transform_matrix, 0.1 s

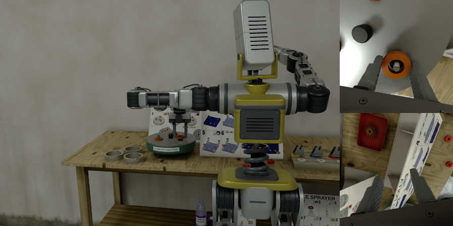R 530 -19 363, 1 0 -100, -90 -44 -1, 45. L 361 355 114, 0 0 -100, 0 -100 0, 45. Base. Camera -1278 110 594, 96 17 -21, 17 -98 -3
right matrix: 0.440 -0.898 0.009 0.530 -0.898 -0.440 0.000 -0.019 0.004 -0.008 -1.000 0.363; gripper: 0.045
left matrix: 1.000 0.002 0.000 0.361 0.002 -1.000 0.000 0.355 0.000 0.000 -1.000 0.114; gripper: 0.045
base: 0.000 0.000 0.000

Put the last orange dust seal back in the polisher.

left matrix: 1.000 0.002 0.000 0.361 0.002 -1.000 -0.001 0.354 0.000 0.001 -1.000 0.111; gripper: 0.041
